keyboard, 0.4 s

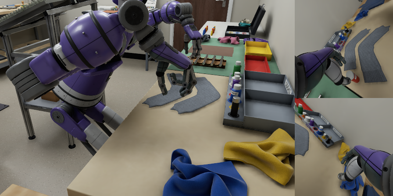R 72 270 590, 0 100 0, 100 0 -4, 32, tips 15 23 125, 23 70 125, 6 70 126, -10 41 66. L 218 335 1179, 0 100 0, -48 0 88, 50, tips 15 -15 125, 24 -80 125, 6 -80 126, -10 -40 66. Base. Camera 455, 0 45 89, 100 0 0

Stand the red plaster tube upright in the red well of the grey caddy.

R> x1 L> a1 f36 w3 x1
